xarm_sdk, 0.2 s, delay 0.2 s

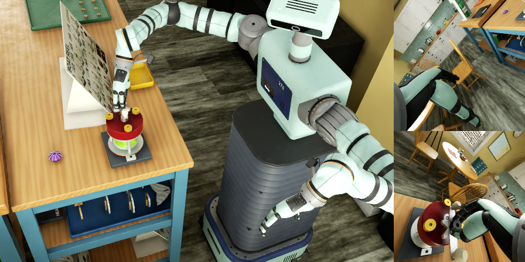R 581 -151 191, 0 0 -100, 63 78 0, 15, tips 11 26 104, 20 52 105, 6 55 105. L 356 449 248, 0 0 -100, -100 0 0, 81, tips 13 10 103, 18 -89 104, 3 -90 105. Base. Camera 842 876 1188, -32 -61 -73, -92 39 8
right.set_servo_cartesian([580.8, -150.7, 191.1, -179.8, -0.1, 141.3])
right.set_gripper_position(161)
right.move_thumb(11.3, 25.7, 103.6)
right.move_index(20.4, 51.8, 105.1)
right.move_middle(5.5, 55.3, 104.7)
left.set_servo_cartesian([355.6, 448.5, 248.5, 179.9, -0.1, -90.0])
left.set_gripper_position(850)
left.move_thumb(12.7, 10.3, 103.3)
left.move_index(17.8, -89.0, 104.3)
left.move_middle(3.4, -89.5, 105.3)
base.move(0.0, 0.0, 0.0)

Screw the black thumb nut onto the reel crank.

right.set_servo_cartesian([581.0, -150.6, 189.6, -179.6, -0.1, 86.7])
right.set_gripper_position(11)
right.move_thumb(13.1, 33.7, 101.7)
right.move_index(19.4, 47.8, 104.1)
right.move_middle(5.0, 49.6, 102.8)
left.set_servo_cartesian([355.9, 448.2, 248.5, 179.9, 0.0, -89.9])
